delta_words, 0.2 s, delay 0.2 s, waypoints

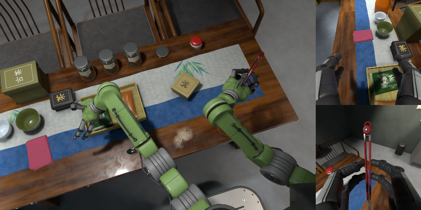R 284 946 509, 56 41 72, 79 0 -61, 7, tips 18 -12 144, 18 11 143, -18 11 143, -18 -12 143. L -389 1077 392, -66 74 -11, -16 0 99, 126, tips 18 71 147, 18 -71 147, -18 -71 147, -18 71 147. Camera 1275, -5 92 39, 100 6 0

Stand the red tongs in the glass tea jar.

R left 18 up 8 near 49 tipaway 13 ccw 7 tipright 10 close 7t500519490i500473485m500479489r500524487 L right 0 tipaway 0 close 1t500500500i500501500m500500500r500500500
